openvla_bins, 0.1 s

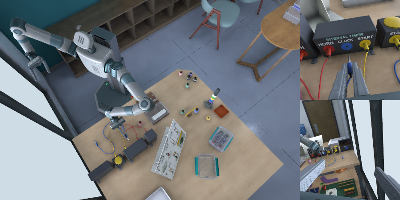R -944 -214 1729, 51 85 -16, -84 53 14, 128. L -214 313 1737, 45 81 36, -81 55 -22, 13. Base. Camera 1786, -2 -41 -91

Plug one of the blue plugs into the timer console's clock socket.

128 128 128 128 128 128 255 129 131 130 128 128 128 0 128 128 128
